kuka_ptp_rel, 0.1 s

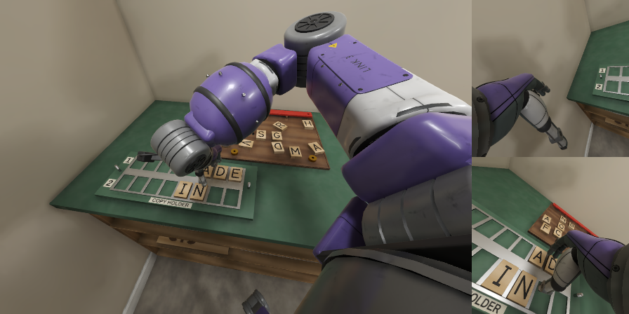R joints 129 40 -115 132 62 -100 142, 425 -172 76, 0 0 -100, 65 -76 0, 62, tips 14 8 124, 24 85 126, 6 85 126, -10 42 61. L joints 83 39 -16 114 47 -115 30, 525 251 247, 0 0 -100, -100 0 0, 96, tips 15 12 123, 21 -106 124, 4 -106 125, -13 -107 122. Torso joints 416. Base. Head -40 47. Camera 152 -51 447, 52 -44 -73, -64 -76 0

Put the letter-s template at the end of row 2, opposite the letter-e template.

R: PTP_REL {A1 1.59, A2 4.13, A3 -1.70, A4 -0.04, A5 -1.61, A6 1.94, A7 -3.74}
L: PTP_REL {A1 0.18, A2 0.01, A3 0.04, A4 -0.05, A5 0.07, A6 -0.08, A7 -0.03}
SET_torso({t1 -0.8})
